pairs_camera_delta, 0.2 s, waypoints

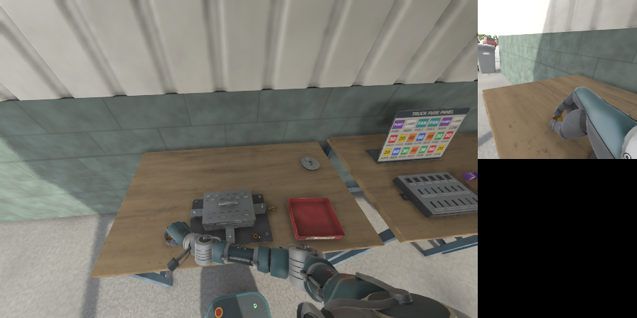R -298 336 663, -62 57 54, -52 -81 26, 0, tips 15 39 124, 16 58 125, 7 45 63, -10 43 56, -22 42 51. Base. Head -8 47. Camera 1568, 0 -68 -73

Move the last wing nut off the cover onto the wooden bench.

position x=+1 y=+1 z=+0 rotation rx=-0.1 ry=-6.7 rz=+6.4 thumb thumb_x=+1 thumb_y=+13 thumb_z=-5 index index_x=+2 index_y=-13 index_z=-5 middle middle_x=+0 middle_y=+0 middle_z=+1 ring ring_x=+0 ring_y=+1 ring_z=+0 little little_x=+0 little_y=+0 little_z=+0 | base forward=+0 left=+0 turn_left=+0.0
